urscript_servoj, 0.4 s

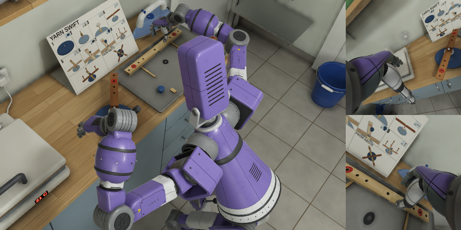R joints 133 73 -97 77 84 -58 15, 593 -488 102, 0 0 -100, 99 -14 0, 51, tips 15 14 125, 24 79 126, 6 80 126, -10 40 66. L joints 153 72 -61 120 100 -110 50, 375 279 336, 0 0 -100, -100 0 0, 96, tips 15 12 123, 21 -106 124, 4 -106 125, -13 -107 122. Torso joints 342. Base. Camera -130 843 1465, 25 -55 -80, -86 -50 8
servoj([2.3212, 1.2686, -1.6850, 1.3487, 1.4589, -1.0196, 0.2582]) # right
rq_move(120) # right
set_thumb([0.015, 0.014, 0.125]) # right
set_index([0.024, 0.079, 0.126]) # right
set_middle([0.006, 0.080, 0.126]) # right
set_ring([-0.010, 0.040, 0.066]) # right
servoj([2.6687, 1.2525, -1.0687, 2.1001, 1.7471, -1.9282, 0.8715]) # left
rq_move(0) # left
set_thumb([0.015, 0.012, 0.123]) # left
set_index([0.021, -0.106, 0.124]) # left
set_middle([0.004, -0.106, 0.125]) # left
set_ring([-0.013, -0.107, 0.122]) # left
set_torso([0.342])
set_base([0.000, 0.000, 0.0000])

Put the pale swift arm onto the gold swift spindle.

servoj([2.2470, 1.2724, -1.6931, 1.3305, 1.4463, -0.9336, 0.2647]) # right
rq_move(119) # right
set_ring([-0.010, 0.041, 0.066]) # right
